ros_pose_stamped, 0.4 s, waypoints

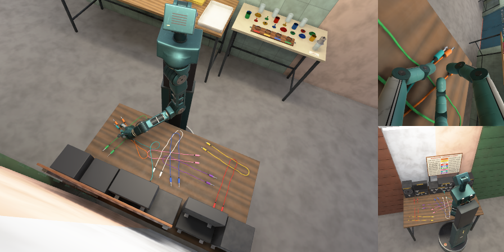R 197 -345 46, -43 -71 -56, -89 21 42, 23, tips 0 -20 153, 17 10 153, -17 10 153. Base. Camera 804 85 1374, -48 3 -88, -14 98 11
pose: {position: {x: 0.1975, y: -0.3449, z: 0.0457}, orientation: {x: 0.618, y: -0.631, z: 0.116, w: 0.454}}
gripper: {position: 0.0231}
thumb: {thumb_x: 0.0000, thumb_y: -0.0200, thumb_z: 0.1528}
index: {index_x: 0.0171, index_y: 0.0099, index_z: 0.1526}
middle: {middle_x: -0.0170, middle_y: 0.0098, middle_z: 0.1526}
base: {forward: 0.0000, left: 0.0000, turn_left: 0.000}

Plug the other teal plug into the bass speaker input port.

pose: {position: {x: 0.1865, y: -0.3863, z: 0.0344}, orientation: {x: 0.618, y: -0.664, z: 0.095, w: 0.411}}
gripper: {position: 0.0234}
index: {index_x: 0.0174, index_y: 0.0099, index_z: 0.1527}
middle: {middle_x: -0.0171, middle_y: 0.0103, middle_z: 0.1527}
base: {forward: 0.0001, left: 0.0000, turn_left: 0.000}
